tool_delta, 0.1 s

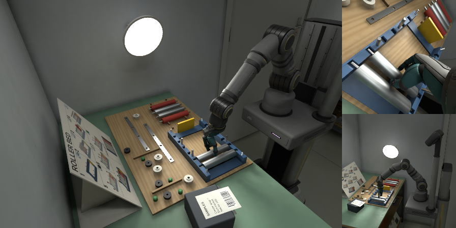R 147 610 623, 21 89 -40, -40 45 79, 15, tips 13 20 104, 13 57 105, 6 38 53. Base. Camera 647, -2 55 83, 100 4 0

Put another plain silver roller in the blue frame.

R500500501500500500501t500500500i501502500m500500500 B500500500
